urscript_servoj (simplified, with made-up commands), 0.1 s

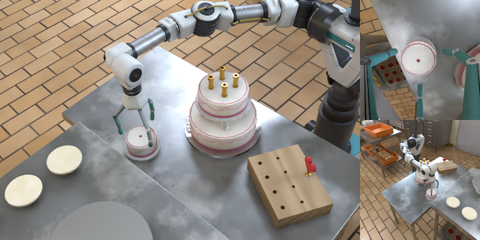R joints 114 26 -109 33 -73 91 42, 796 -277 96, -1 1 -100, -80 60 1, 129, tips 0 -71 200, 61 36 200, -61 36 200. Torso joints 185. Base. Camera 1246 674 1292, -37 -56 -74, -80 60 -6
servoj([1.9845, 0.4532, -1.9015, 0.5705, -1.2700, 1.5843, 0.7360])
rq_move(67)
set_thumb([0.000, -0.071, 0.200])
set_index([0.061, 0.036, 0.200])
set_middle([-0.061, 0.036, 0.200])
set_torso([0.185])
set_base([0.000, 0.000, 0.0000])

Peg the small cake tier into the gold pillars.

servoj([1.9713, 0.4419, -1.9025, 0.5404, -1.2722, 1.5726, 0.7190])
rq_move(66)
set_middle([-0.062, 0.036, 0.200])
set_base([0.000, 0.000, 0.0002])
